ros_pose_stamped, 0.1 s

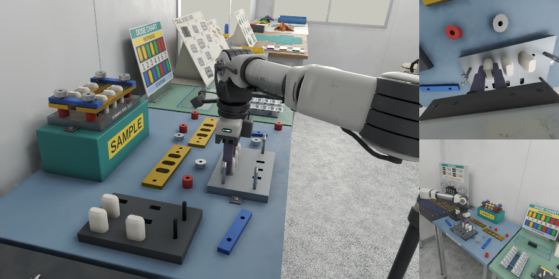R 648 12 46, 1 0 -100, -8 -100 0, 18. Base. Camera 596 683 429, 13 -89 -44, -99 -16 4
pose: {position: {x: 0.6479, y: 0.0123, z: 0.0458}, orientation: {x: 0.999, y: -0.039, z: 0.003, w: 0.001}}
gripper: {position: 0.0180}
base: {forward: 0.0000, left: 0.0000, turn_left: 0.000}

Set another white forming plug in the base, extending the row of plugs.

pose: {position: {x: 0.6479, y: 0.0123, z: 0.0448}, orientation: {x: 0.999, y: -0.039, z: 0.002, w: 0.001}}
gripper: {position: 0.0280}
base: {forward: -0.0002, left: -0.0001, turn_left: 0.000}
